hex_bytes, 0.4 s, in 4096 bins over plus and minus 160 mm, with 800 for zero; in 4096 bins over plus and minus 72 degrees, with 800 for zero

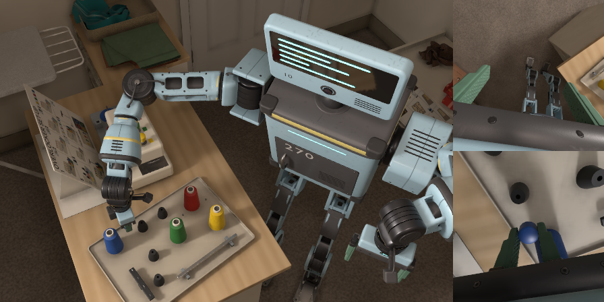R -310 1354 747, -1 100 -1, 42 -1 -91, 27. L 353 1024 458, -1 100 0, -90 -1 43, 110. Base. Camera 1430, 1 79 61, 100 -1 0

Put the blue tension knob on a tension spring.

8604863E7803804797D2E800800800800800800000800800800
